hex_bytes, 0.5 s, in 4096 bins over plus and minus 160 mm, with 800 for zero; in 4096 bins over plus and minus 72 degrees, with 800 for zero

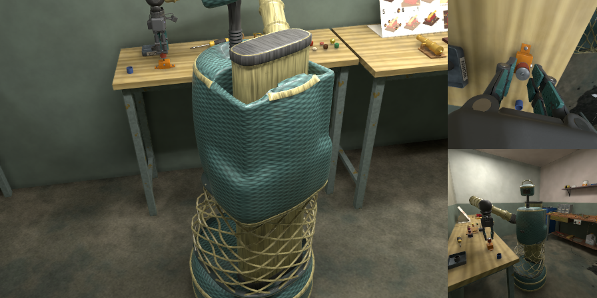R -324 686 1810, -1 100 0, 3 0 -100, 33. Base. Camera 1631, -3 57 82, 100 6 0

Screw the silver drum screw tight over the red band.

7FF8038008018021B0B4B800800800
